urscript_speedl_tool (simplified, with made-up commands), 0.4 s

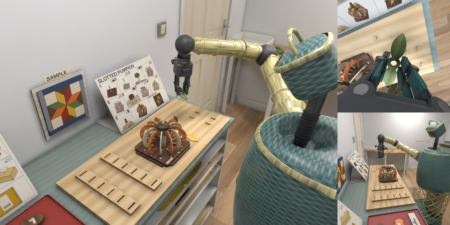R 74 597 1131, -1 100 1, 96 1 29, 30. Camera 803, 1 54 84, 100 -2 0

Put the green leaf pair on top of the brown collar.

speedl(in_tool([-0.189, -0.144, 0.000, 0.00, 0.00, 0.93]), a=5)
rq_move(255)
